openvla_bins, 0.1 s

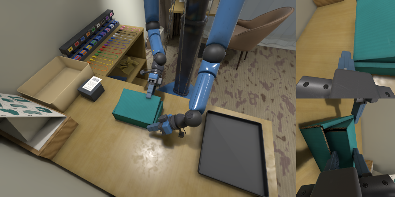R 9 -11 770, -27 96 -8, -23 -15 -96, 37. L 10 151 696, -81 30 50, 34 -46 82, 0. Base. Camera 1543, -8 -58 -81

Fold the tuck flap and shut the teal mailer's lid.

128 128 128 132 129 128 97 128 128 128 128 128 128 0 128 128 128
